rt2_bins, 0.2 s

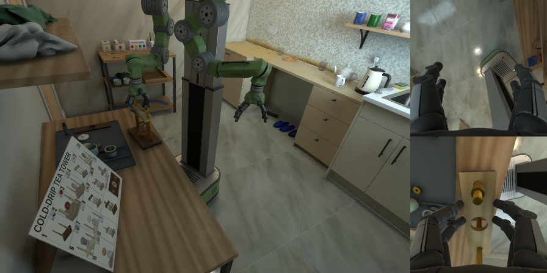R 332 -82 184, 1 -1 -100, -98 21 -1, 52, tips 18 -33 146, 18 34 146, -18 34 146, -18 -34 146. L 53 464 237, 0 0 -100, 67 -74 0, 126, tips 18 74 147, 18 -74 147, -18 -74 147, -18 74 147. Base. Camera 986 881 791, -66 -49 -57, -63 77 7

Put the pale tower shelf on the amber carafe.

0 128 128 124 128 128 128 181 128 128 128 128 128 128 128 128 128 128 128 128 128 128 128 128 128 128 0 128 128 128 128 128 128 128 128 128 128 128 128 128 128 128
